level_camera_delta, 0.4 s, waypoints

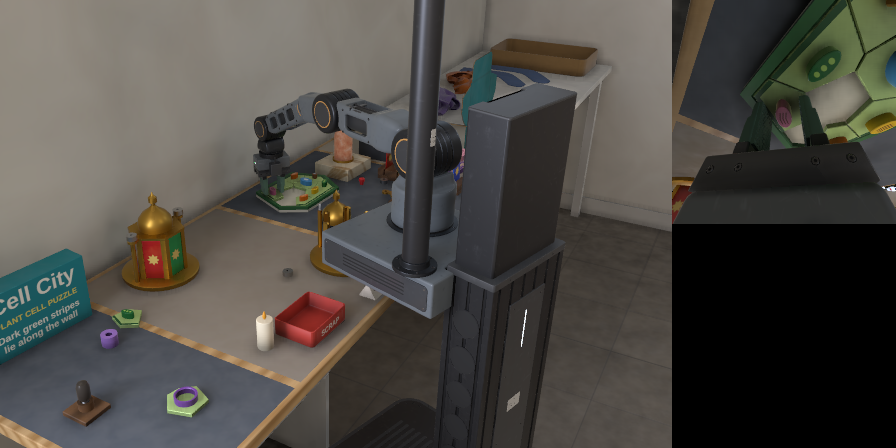R -184 859 1951, 0 100 0, 93 0 36, 37. Base. Camera 1693, 0 45 89, 100 0 0

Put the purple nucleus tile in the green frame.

R499464490500501500528 B500500499
